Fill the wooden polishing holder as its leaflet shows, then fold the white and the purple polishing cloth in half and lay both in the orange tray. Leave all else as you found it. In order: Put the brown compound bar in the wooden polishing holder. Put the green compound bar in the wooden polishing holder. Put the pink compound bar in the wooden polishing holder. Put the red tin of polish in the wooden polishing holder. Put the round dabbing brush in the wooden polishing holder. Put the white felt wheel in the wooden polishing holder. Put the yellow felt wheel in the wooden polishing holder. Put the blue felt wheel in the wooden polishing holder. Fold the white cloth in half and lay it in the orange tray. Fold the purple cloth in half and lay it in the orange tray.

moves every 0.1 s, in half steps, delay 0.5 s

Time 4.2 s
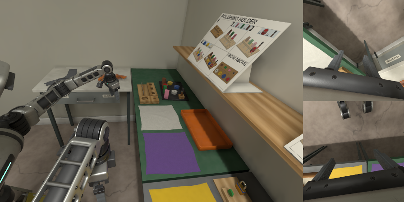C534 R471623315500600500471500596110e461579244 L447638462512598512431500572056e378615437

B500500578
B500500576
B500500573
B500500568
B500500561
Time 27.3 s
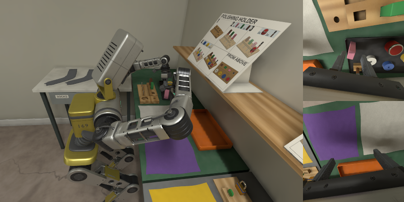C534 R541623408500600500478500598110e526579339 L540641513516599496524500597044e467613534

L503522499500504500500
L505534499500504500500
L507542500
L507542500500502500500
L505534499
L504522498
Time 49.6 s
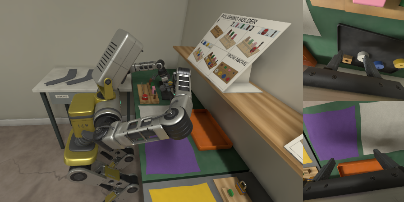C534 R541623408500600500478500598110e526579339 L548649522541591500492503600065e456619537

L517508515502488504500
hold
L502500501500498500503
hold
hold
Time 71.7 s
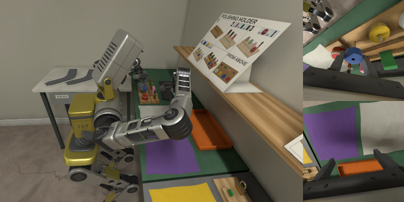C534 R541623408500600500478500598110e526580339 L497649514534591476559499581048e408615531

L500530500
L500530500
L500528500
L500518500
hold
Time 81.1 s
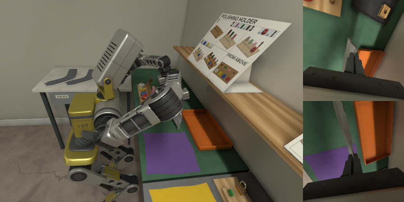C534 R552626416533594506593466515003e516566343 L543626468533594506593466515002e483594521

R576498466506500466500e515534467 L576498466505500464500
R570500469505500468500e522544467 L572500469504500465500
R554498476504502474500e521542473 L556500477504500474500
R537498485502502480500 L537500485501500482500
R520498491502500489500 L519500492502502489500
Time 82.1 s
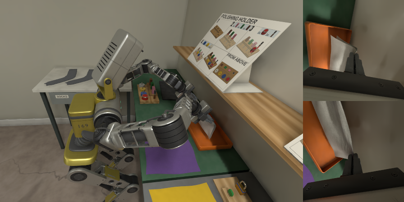C534 R590626399581557513556418509003e520577327 L582625452581557514557418509002e499598506

R521502503499500497500 L520504505501500498500
R545508506 L544510508
R567516510501500498500 L567516510499500497500
R579516512502500497500 L577516511500500496500
R583516513500500496500e529520541 L583516513501500494500
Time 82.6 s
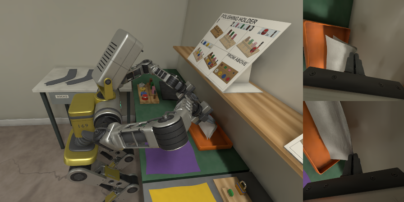C534 R591626399582556514555417509003e520577326 L582625451582556513555417509002e499598505

R579516512500500496500 L581518513
R561522511500500500500e526532530 L562524509500500500500
R538530506499500506500e523538516 L538530506499500506500
R509536501497500512500 L509536501497500512500
R483540497497500517500 L483540497497500517500
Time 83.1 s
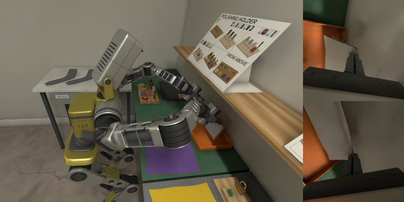C534 R604628401583554514554416509003e525581332 L595628454583555514554416509002e503602501

R470538496498500520500 L470538496497500521500
R464536495497500524500 L464534495497500524500
R457536493497500528500 L456536492495500527500
R449540492496500530500 L449542492496500530500
R446544493496500530500 L446544493496500530500e495498509
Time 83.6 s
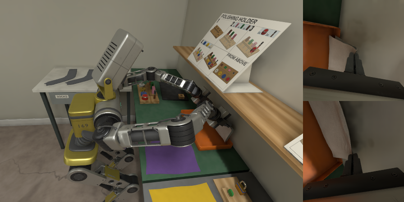C534 R618636403581558513557418509003e532589339 L609635456581558513557418509002e508607494

R447544491496500530500 L446544493496500530500
R448542490494500529500 L450540494496500530500
R453538493495500527500 L453538493497500528500
R464528495497500524500 L464530495496500523500
R473520495499500518500 L473522495496500519500
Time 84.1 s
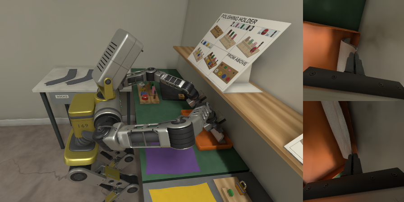C534 R607646402565575511574434512003e531590337 L598646454565575511574434512002e508608495

R474518496496500514500 L474518496498500515500
R474520496496500514500 L474518496499500513500
R474518496498500515500e501498503 L476518497499500513500
R479514497499500513500 L479514497499500513500
R489506498 L488508497499500509500
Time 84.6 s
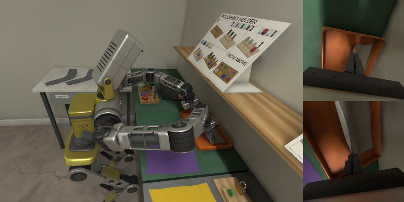C534 R594657399544590508588456514003e532592336 L585656452544589507588455514002e507610496

hold
R500500500 L500500500
hold
R500500500500500500510 L500500500500500500511
R504500500 L504500500
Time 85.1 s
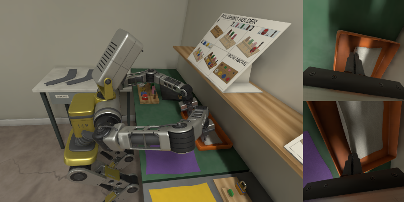C534 R587661398532595505594468515003e532593336 L579661451532595506594468515002e508611496

R507498500500500500511 L506498501500500500514
R508496502 L507496500
R506492501 L506492501
R504478500 L506478501
R499460497 L501462498
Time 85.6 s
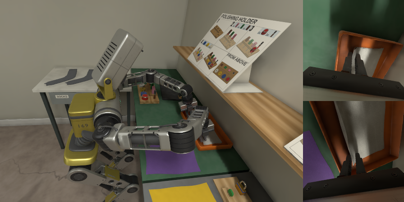C534 R587662398531595505594469515013e532593336 L578662451530595505594469515013e508611496

R483448485500500504500 L485450486499500502500
R465450469499502506506 L468448472499500506505
R446468449498502511500 L450466451498502511500
R432492434499502513505 L435490438499502513503e502482485
R425502427498502515500 L427502431499502513500
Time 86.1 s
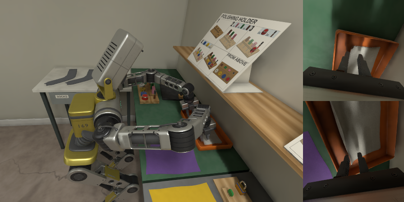C534 R589658398531595505594469515024e532592337 L580658451530595505594469515024e508611495

R422502428498502515504 L426502430498502515504
R421502429498502515500e454504433 L426500430498502515500
R422502428498504515503 L427500431498502515503
R422500428498504515500 L426500430498502515500
R424502429497502517503 L427502431498504515503
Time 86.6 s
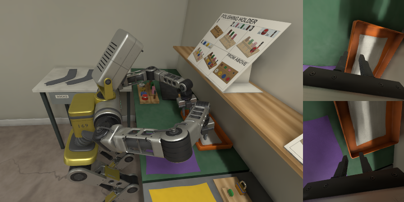C534 R576650386523597504596477514033e526588325 L568650439523597504596477514032e508605492

R427502431496502514500 L431500433498504515500
R433502437497502512500 L438500440499502513500e508496460
R447502452498502511500 L451500454498500511500e504494470
R466500468499502509500 L467500469499500506500
R484500484499500506500 L485500486
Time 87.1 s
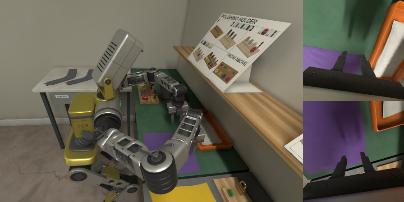C534 R555650366510599502599490512043e513592305 L547650420509600502599490512042e511604484

R494500494 L496500495
hold
hold
R499522502500504500500 L501520503499504502500
R495544504498506499500 L500542504499506502500
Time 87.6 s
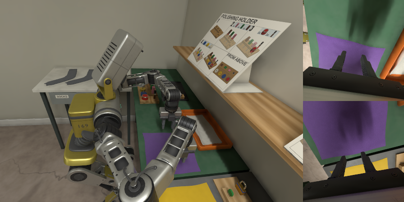C534 R541650353501600501599499511043e501600293 L534650407500600501599500511042e513604475

R495560504497506501500 L499560506499506502500
R495564504500506500500 L499566506500506500500
R498554503 L500554504
R499534502 L500536500
R500516500 L500516500
L500506500500500500503
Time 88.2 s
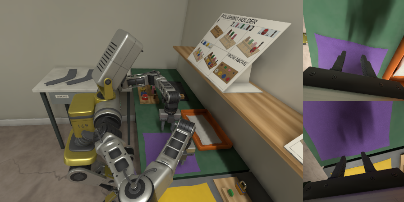C534 R540654353500600500600500509043e501602293 L534654407500600500600500509042e513606476

L500506500499500502500
hold
hold
L500506500500500500497
hold
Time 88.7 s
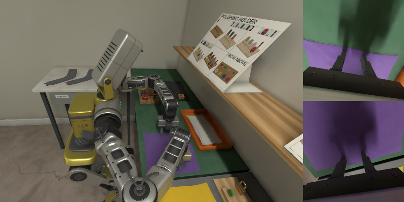C534 R539666354500600500600500506043e502605293 L534665408500600500600500506042e514613477

hold
R500506500500498500492 L500506500499498502492
R500506500500498500490 L500506500499498502490
R500506500500498500492 L500506500500498500492
R503506499500498500490 L500506500502496501490
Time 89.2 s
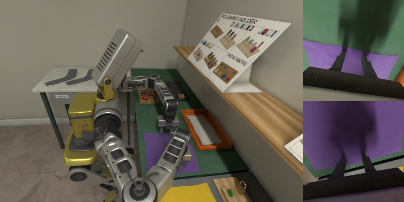C534 R539666354500600500600500506043e502605293 L534665408500600500600500506043e514613477

R503506499500496500490 L500506500502496501492
R503506499500496500490 L502506501499498502490
L500506500499498502500
R500506500500498500492 L500506500500496500492
R500506500500496500500 L500506500502496501493
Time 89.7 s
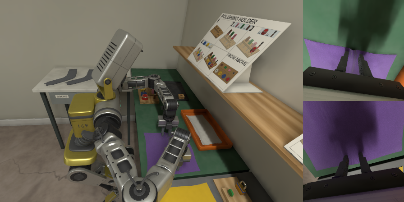C534 R539666354500600500600500507029e502605293 L534665408500600499600500507028e514613478

L500506500502498501495
R501506498502498501495 L500506500500498500500
R501506498502496501500 L500506500500496500500
hold
R501504498 L502504501
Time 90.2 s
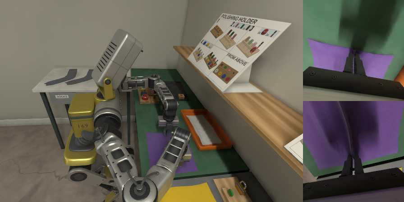C534 R539666354500600499600500510007e502605293 L534665408500600500600500510005e514613477

R501500498 L502500501499500502500
R500496500 L500496500
hold
hold
hold
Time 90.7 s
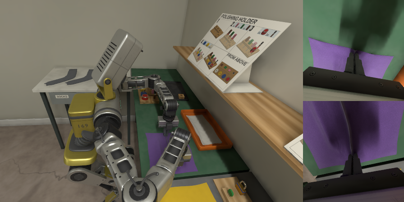C534 R539666354500600500599500512002e502605293 L534665408500600500599500512002e514613477

R504478500 L497478501
R507452500 L496454500e497470501
R504432500 L496432500e496460500
R502420501 L497420501e494456494
R500414500 L500414500
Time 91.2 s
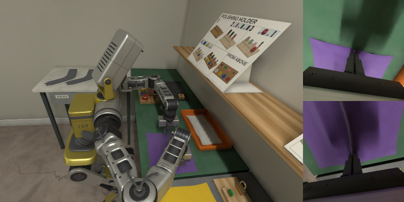C534 R539665354500600500599500513002e502605293 L534665408499600500599501512002e514613477

R500414500 L502414501
R507416504 L506416506e490450489
R514420511498500499500 L512420512501500498500e483440497
R524438522499500490500 L523438521502500489500e481448508
R535460531503500479500 L535458531503500479500e483462518
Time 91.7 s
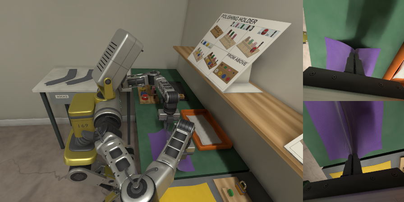C534 R540651354500600500599500512002e502601293 L533651408500600500599501512002e513605477

R548478540504500470500 L546476539504498470500
R556490547504498465500 L554488546504498465500
R563496554505498464500 L560496555505500464500
R567498556506500462500e518482525 L566498558505500464500
R568500557506500462500e520482526 L567498556505498464500
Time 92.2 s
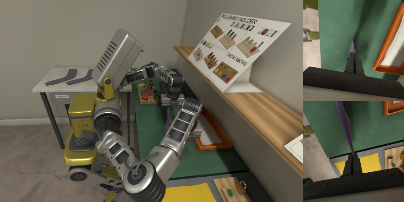C534 R543630357503600500599497513002e504592298 L536630411503600500599497512002e509591476

R568498557506498462500e525488529 L565498555505498464500
R568500557505498464500e526490530 L564498557504500463500
R568500557504498463500e528490535 L566500558504500463500e488522547
R568498557505500461500e528492538 L566500558505498464500
R568498554506500462500e530496539 L565500555505498464500
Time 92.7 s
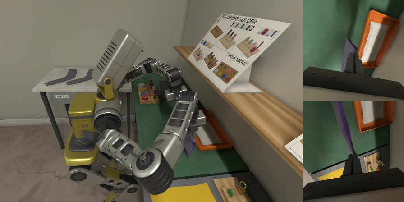C534 R559626370533594504593466512002e509587304 L551626424533594505593466512002e505588487

R564498552505498464500e530500539 L561498553505500464500
R561500550506498466500 L556498550503500467500
R546500539504500474500 L544498540504498474500
R531500526501500482500 L528498526503498483500
R516500512502500489500 L513500513501500491500
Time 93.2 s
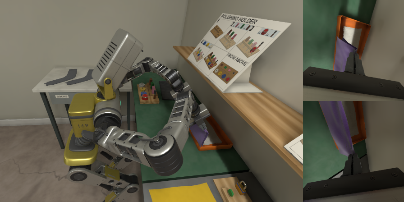C534 R577626386563577509576436511002e516584314 L569626440563577510576436511002e502592498

hold
R501500498
hold
hold
hold
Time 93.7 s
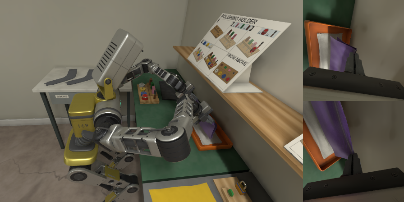C534 R590626398581557513557418509002e523585323 L582625452581558513557418508002e499597505

hold
hold
hold
hold
hold
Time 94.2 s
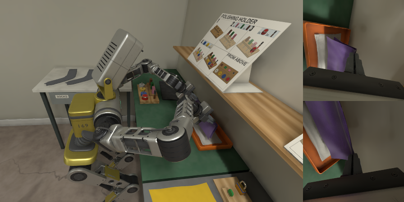C534 R591626398582556513555417508002e524585324 L582626452581557513556418509002e499597506

hold
R521504503 L522502502501500498500
R545506506499500497500 L545506506502500497500
R567512510500500496500 L567512510500500496500
R577512511500500496500e522512534 L580514511
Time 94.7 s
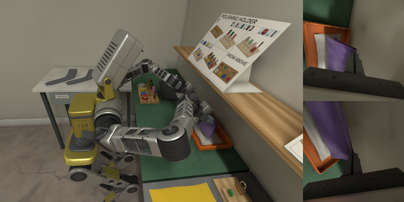C534 R591626398582556513555417508002e523585323 L582625452581557513556418509002e499597506

R583514510500500496500e523512539 L584514511500502496500
R580514511500500496500 L580514511500502496500
R560520508500500500500 L560520508500500500500
R535528504500500507500 L537528504499500506500
R504536500499500513500 L507534500497500512500
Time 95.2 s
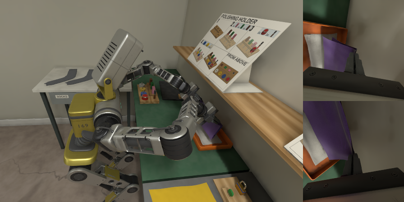C534 R600627400583555513554416508002e526587327 L591627453582555513555417508002e501599503

R482540499497500517500 L482540499497500517500e499502502
R470538496497500521500 L470538496498500520500
R464534495497500524500 L464534495497500524500
R455536494495500527500 L456536492497500528500
R449540492496500530500 L449540492496500530500
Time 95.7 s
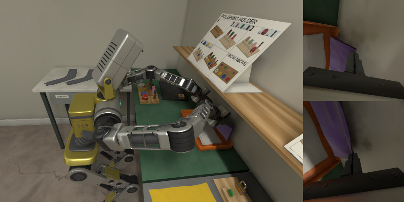C534 R618632402582555512555417508002e532591336 L609632456582556513555417508002e508605494

R447542491496500530500 L446544493496500530500
R447544491496500530500 L446544493496500530500
R448542494496500530500 L450542494496500530500
R452538495495500527500 L453538493495500527500
R464530495496500523500 L464528495496500523500
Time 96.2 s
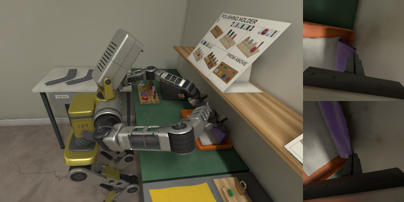C534 R609643401569571510571430511002e532592336 L601642454569572511571430510002e507605495

R473520495497500517500e501500503 L472520497499500518500
R476518497498500515500e501498503 L474520496498500515500
R474518496498500515500 L474520496498500515500
R474518496498500515500 L476518497498500515500
R479514497499500513500 L479514497499500513500
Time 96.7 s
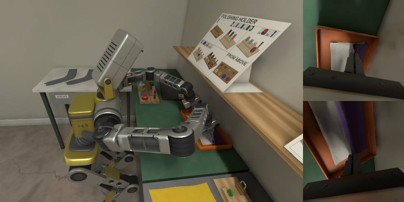C534 R595654399547588507587452513002e532594334 L587654452547588507587452513002e507608496

R488508497
L496502500
L498500499499500502500
L500500500
hold
